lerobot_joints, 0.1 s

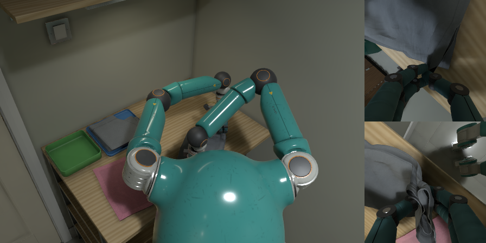R joints 139 23 -94 127 91 -71 -38, 279 53 859, 20 -4 -98, -97 16 -21, 0, tips 0 -10 145, 12 4 147, -12 5 147. L joints 114 24 -74 65 -71 92 57, 486 -82 878, -31 -11 -94, 94 -16 -29, 0, tips 0 3 144, 12 -3 147, -12 2 145. Torso joints 394. Base. Camera -494 146 1820, 74 -3 -67, 0 -100 4
{"right_j1.pos": 138.8, "right_j2.pos": 22.8, "right_j3.pos": -94.0, "right_j4.pos": 127.0, "right_j5.pos": 91.0, "right_j6.pos": -71.2, "right_j7.pos": -38.5, "right_grip.pos": 0, "right_thumb_x.pos": 0.0, "right_thumb_y.pos": -9.8, "right_thumb_z.pos": 145.4, "right_index_x.pos": 11.5, "right_index_y.pos": 4.3, "right_index_z.pos": 146.9, "right_middle_x.pos": -11.5, "right_middle_y.pos": 4.7, "right_middle_z.pos": 147.2, "left_j1.pos": 114.4, "left_j2.pos": 23.9, "left_j3.pos": -73.9, "left_j4.pos": 64.6, "left_j5.pos": -71.1, "left_j6.pos": 92.0, "left_j7.pos": 57.4, "left_grip.pos": 0, "left_thumb_x.pos": 0.0, "left_thumb_y.pos": 2.6, "left_thumb_z.pos": 144.2, "left_index_x.pos": 11.5, "left_index_y.pos": -2.9, "left_index_z.pos": 147.3, "left_middle_x.pos": -11.5, "left_middle_y.pos": 1.8, "left_middle_z.pos": 144.9, "t1.pos": 393.6, "forward.pos": 0.0, "left.pos": 0.0, "turn_left.pos": 0.0}

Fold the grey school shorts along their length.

{"right_j1.pos": 138.9, "right_j2.pos": 22.7, "right_j3.pos": -94.0, "right_j4.pos": 127.0, "right_j5.pos": 91.0, "right_j6.pos": -71.2, "right_j7.pos": -38.4, "right_grip.pos": 0, "right_thumb_x.pos": 0.0, "right_thumb_y.pos": 15.6, "right_thumb_z.pos": 130.7, "right_index_x.pos": 11.5, "right_index_y.pos": -15.6, "right_index_z.pos": 136.0, "right_middle_x.pos": -11.5, "right_middle_y.pos": -15.8, "right_middle_z.pos": 135.9, "left_j1.pos": 114.0, "left_j2.pos": 24.1, "left_j3.pos": -74.0, "left_j4.pos": 65.9, "left_j5.pos": -71.2, "left_j6.pos": 91.5, "left_j7.pos": 58.2, "left_grip.pos": 0, "left_thumb_x.pos": 0.0, "left_thumb_y.pos": -11.3, "left_thumb_z.pos": 136.5, "left_index_x.pos": 11.5, "left_index_y.pos": 11.3, "left_index_z.pos": 139.9, "left_middle_x.pos": -11.5, "left_middle_y.pos": 10.6, "left_middle_z.pos": 140.3, "t1.pos": 393.7, "forward.pos": 0.0, "left.pos": 0.0, "turn_left.pos": 0.0}
